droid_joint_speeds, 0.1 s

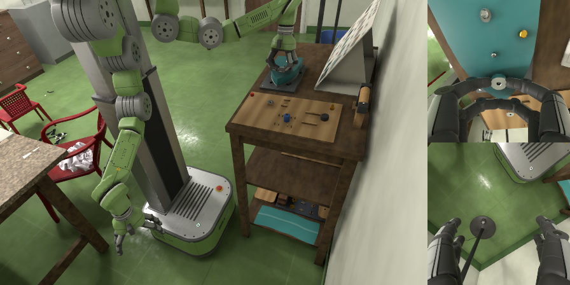R joints 68 -34 37 80 149 100 29, 175 -429 689, 0 0 -100, 60 80 0, 126, tips 18 -74 147, 18 74 147, -18 74 147, -18 -74 147. L joints 30 -24 84 47 126 154 -102, 415 341 923, -4 -22 -97, 98 -18 0, 19, tips 19 17 131, 18 -18 131, -18 -6 127, -18 5 127. Torso joints 733. Base. Camera 692 -651 1483, -42 61 -67, 88 45 -14

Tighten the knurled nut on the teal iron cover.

[0.00, 0.00, 0.00, 0.00, 0.00, 0.00, 0.00, 0.00, 0.000, 0.000, 0.000, 0.000, 0.000, 0.000, 0.000, 0.000, 0.000, 0.000, 0.000, 0.000, -0.01, 0.00, 0.10, -0.15, -0.03, -0.01, -0.26, 0.97, 0.001, 0.018, 0.013, 0.000, -0.027, 0.029, 0.000, -0.020, 0.023, 0.000, 0.020, 0.023, 0.000, 0.000, 0.000, 0.00]
